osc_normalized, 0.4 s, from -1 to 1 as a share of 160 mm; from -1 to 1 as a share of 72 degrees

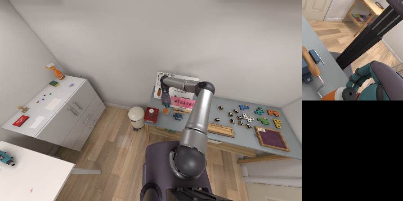R 526 -1 173, -1 1 -100, -99 -13 0, 22, tips 15 25 124, 24 62 125, 6 62 125, -10 43 56, -22 42 51. Camera 17 152 961, 58 -1 -81, -2 -100 0

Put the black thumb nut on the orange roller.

[0.002, 0.001, -0.048, 0.000, 0.000, 0.000, 0.86, 0.000, 0.000, 0.000, 0.000, 0.000, 0.000, 0.000, 0.000, 0.000, 0.000, 0.000, 0.000, 0.000, 0.000, 0.000]
